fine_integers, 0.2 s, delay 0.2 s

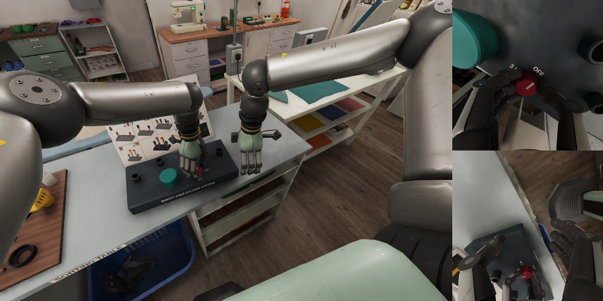R 491 -232 989, -1 0 -100, -98 21 0, 77, tips 0 -48 144, 23 46 146, 0 47 146, -23 46 146. L 550 -62 937, -17 0 -98, 65 -75 -11, 32, tips 0 24 145, 23 -19 146, 0 -26 147, -23 -18 145. Base. Camera 131 -28 1476, 64 -23 -73, -33 -94 0
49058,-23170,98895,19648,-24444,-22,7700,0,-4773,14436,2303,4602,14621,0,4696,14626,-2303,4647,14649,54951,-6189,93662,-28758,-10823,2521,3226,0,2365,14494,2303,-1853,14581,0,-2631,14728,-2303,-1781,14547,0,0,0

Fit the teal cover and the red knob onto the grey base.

49067,-23161,98903,19651,-24443,-23,7681,0,-4843,14437,2303,4562,14601,0,4659,14627,-2303,4667,14652,54936,-6144,93556,-28747,-10803,2526,3586,0,2552,14501,2303,-1948,14576,0,-2854,14754,-2303,-1945,14546,2,-4,-3
